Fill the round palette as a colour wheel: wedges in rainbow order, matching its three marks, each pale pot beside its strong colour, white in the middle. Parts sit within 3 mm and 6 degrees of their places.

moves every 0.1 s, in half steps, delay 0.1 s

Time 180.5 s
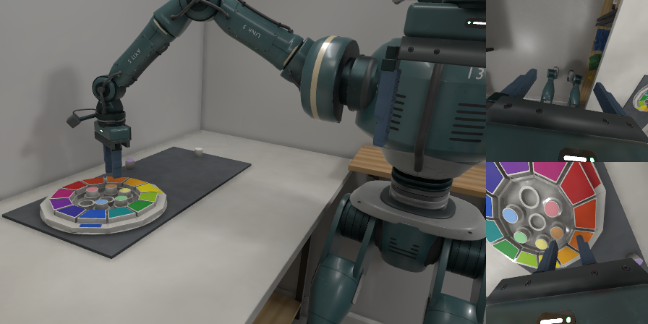C518 R425592480498600500440499580036e481488470 L554526333500600500414500552110e627483338

R488502644501564498500
R490504641501562498500
R492510629501556498500
R493516609501548498500
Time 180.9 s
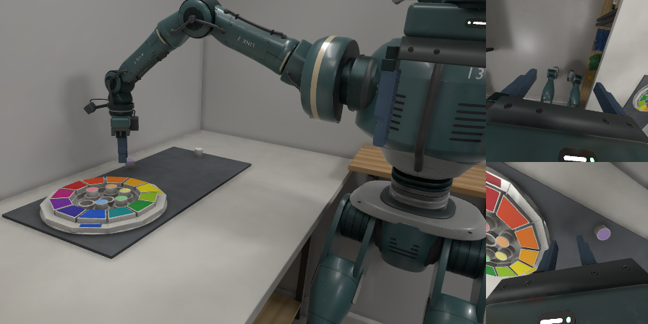C518 R422592510499600500482500598036e479497482 L554526333500600500414500552110e627483338

R494518575501532498500
R496518540500518500500
R498514516
R499508504
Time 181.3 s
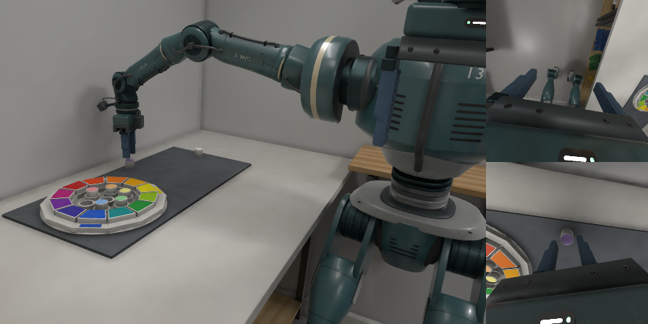C518 R421596526500600499507501600036e479509491 L554526333500600500414500552110e627483338

R500504500
hold
hold
hold
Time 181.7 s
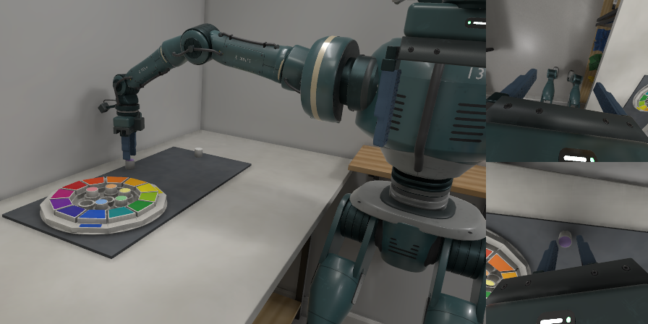C518 R421597527500600499507501600036e479511492 L554526333500600500414500552110e627483338

R501502496503500500500
R503506492
R503514492
R502520497
R500522500
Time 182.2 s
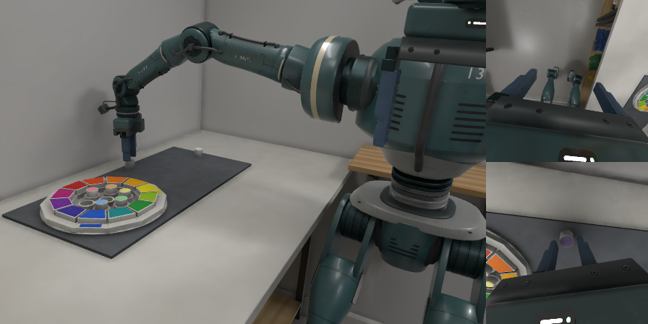C518 R421598526500600501507499600036e479510491 L554526333500600500414500552110e627483338

R500520500500500500463
hold
hold
hold
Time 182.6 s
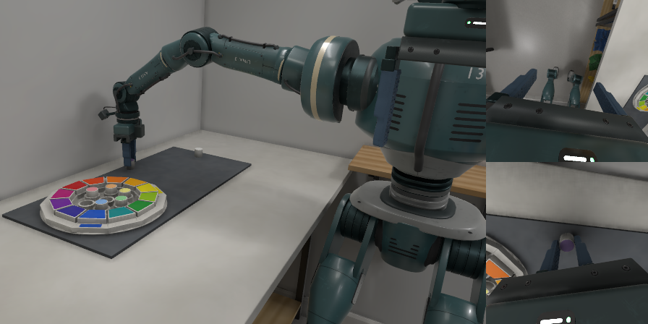C518 R421602525500600501508499600027e479512492 L554526333500600500414500552110e627483338

hold
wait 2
R500478500
R500458497500498500500
R498448483500492500500
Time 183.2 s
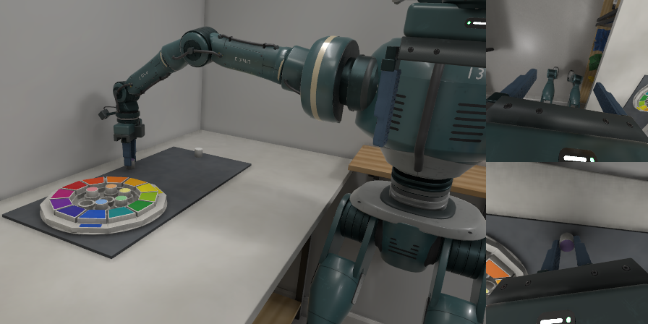C518 R421601526500600501508499600026e479511492 L554526333500600500414500552110e627483338

R497452465502484501500
R494464434502468504500
R493478405503456505500
R492490384503446505500
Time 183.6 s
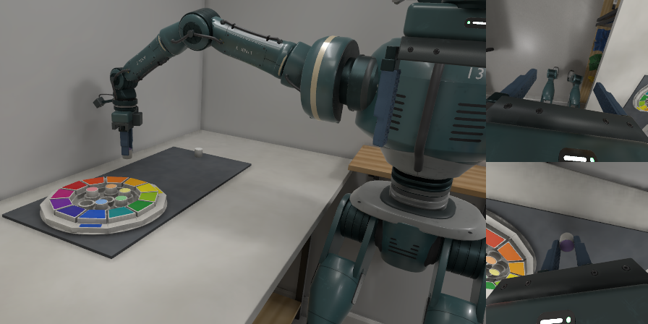C518 R421591518498600502495498600026e479500485 L554526333500600500414500552110e627483338

R490496377503442505500
R490500377503442505500
R491500376505442507500
R491498376506442505500
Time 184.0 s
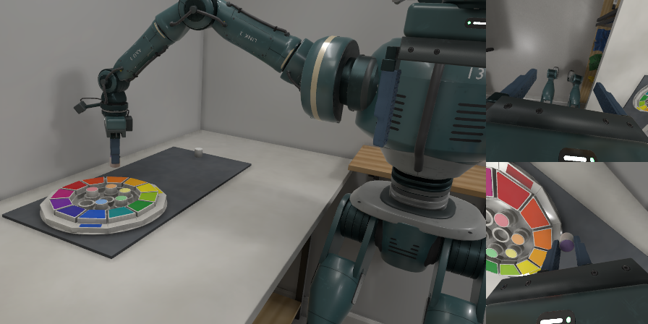C518 R419590493493600504457494590026e480490474 L554526333500600500414500552110e627483338

R490498377506442505500
R491500380508442506500
R491502386509444505500
R493510405508454503500
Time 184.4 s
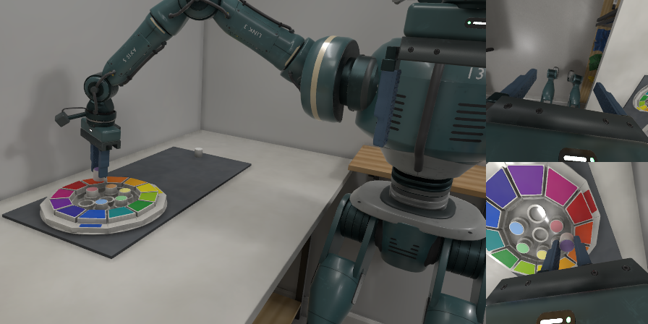C518 R418590467487599506424487564026e481486461 L554526333500600500414500552110e627483338

R493520428504466501500
R495526461502482501500e492518488
R498524486e492516504
R501518498e494510508
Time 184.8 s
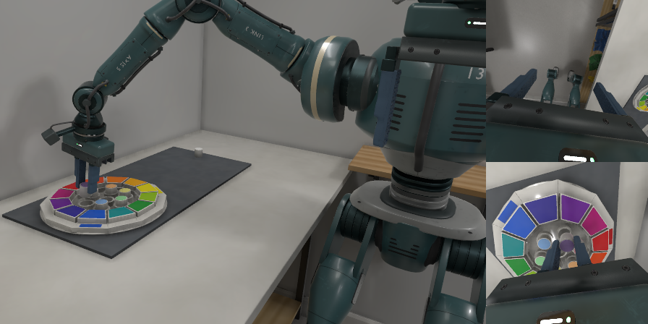C518 R417594451485599507410483541026e480489453 L554526333500600500414500552110e627483338

R500510500500500500500
hold
hold
hold
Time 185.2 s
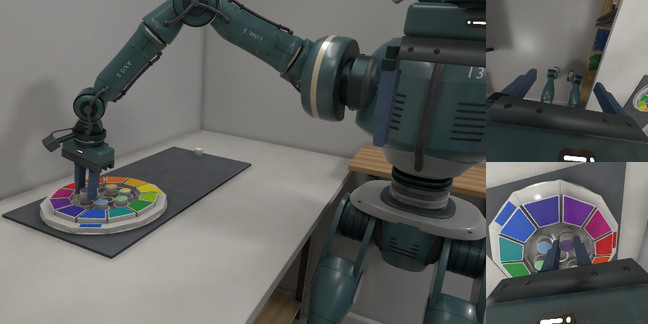C518 R417596451484599507410483541026e479490454 L554526333500600500414500552110e627483338

R499506502
R498510503502500501500
R502510501500500500500
R504506498497500498500
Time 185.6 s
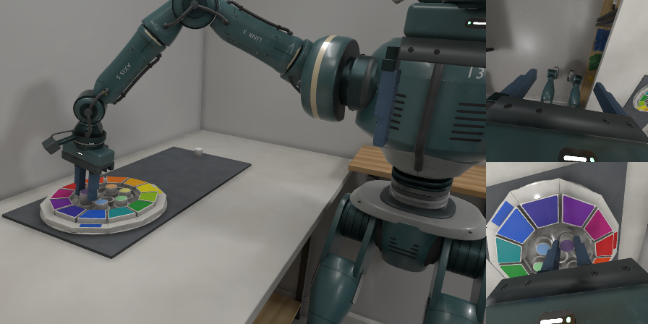C518 R417598451484598507410482541026e479491454 L554526333500600500414500552110e627483338

R501508498492500484500
R494514501488500473500
R494526501489500478500
R497532500
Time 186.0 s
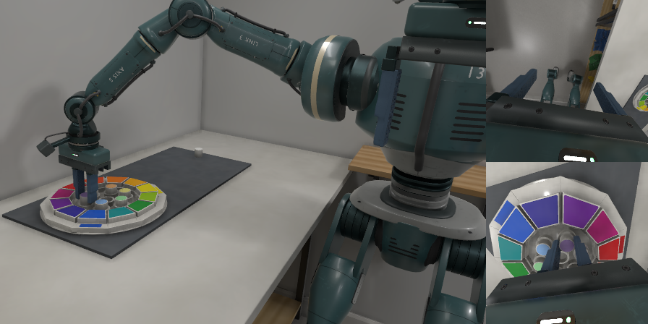C518 R417600451497600502409497542026e476496458 L554526333500600500414500552110e627483338

R498524499
R499526502
hold
R499522502
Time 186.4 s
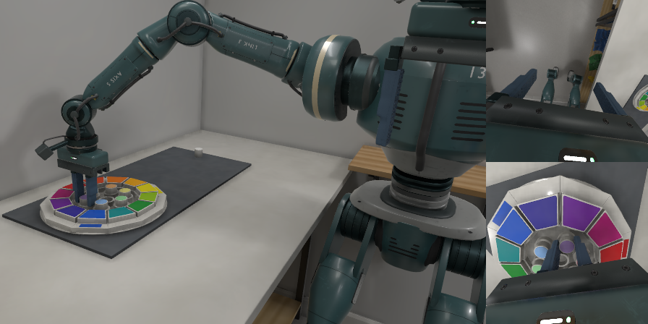C518 R416602451498600500409498541027e475500459 L554526333500600500414500552110e628483338

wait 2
R500512500
R500504500
R500500500
R500498500500500500510
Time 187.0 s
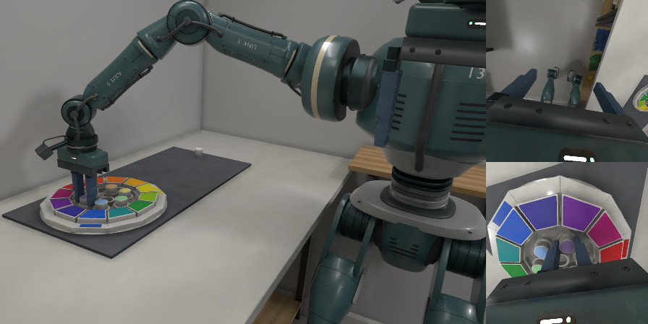C518 R416602451498600500409498541026e475500459 L554526333500600500414500552110e627483338

R500498500500500500507
hold
hold
R500498500
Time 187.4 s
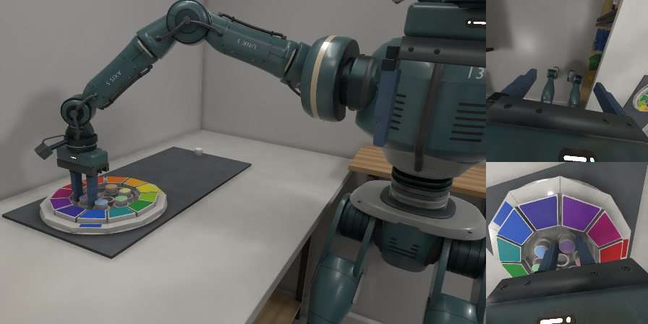C518 R416601451498600500409498541033e475499459 L554526333500600500414500552110e627483338

R502484501
R503470502
R511462519
R522464543
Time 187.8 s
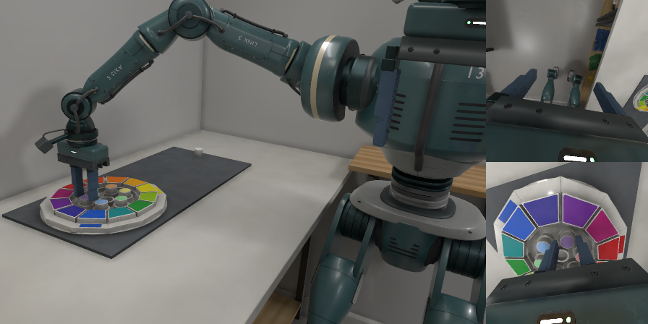C518 R417597452498600500409498541033e476497460 L554526333500600500414500552110e627483338

R537474573
R549484595498498499503
R554494609
R556500613
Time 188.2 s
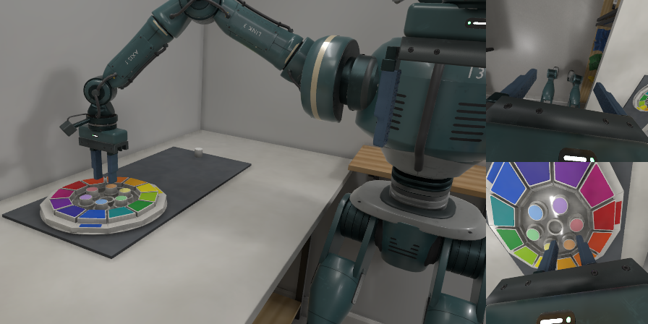C518 R425592469498600500409498541036e480488469 L554526333500600500414500552110e627483338

R557502614
R557500614
R556500613
R556502613500500497500
